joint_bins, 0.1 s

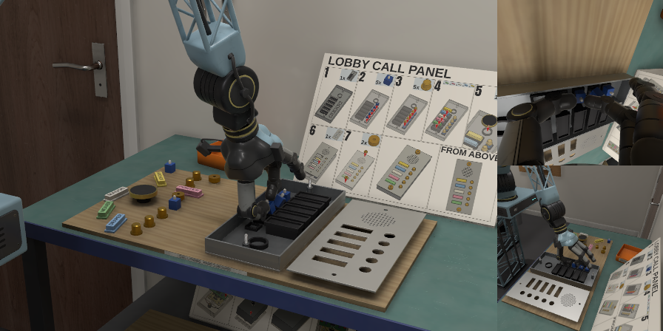R joints 34 34 10 124 -3 -2 -24, 644 -259 37, 40 -10 -91, 91 2 40, 11, tips 0 -18 158, 30 95 176, 0 17 160, -30 95 176. Torso joints 529. Camera -432 -747 557, 84 41 -35, 44 -90 1

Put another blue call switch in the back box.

140 131 139 124 127 136 127 0 128 128 128 128 128 128 128 128 128 128 128 128 128
